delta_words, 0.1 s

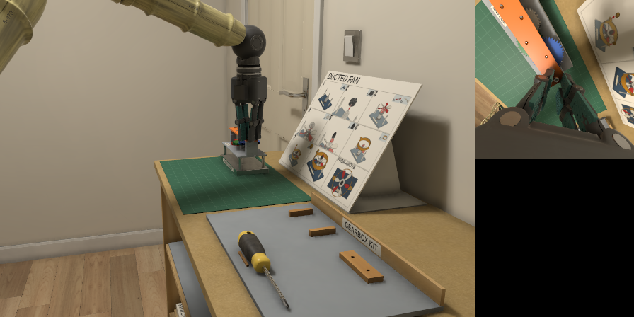R 29 246 1192, 1 100 1, 84 0 -55, 17. Base. Camera 360, 0 25 97, 100 1 0

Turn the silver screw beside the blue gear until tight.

R right 0 tipaway 0 open 6 B500500500
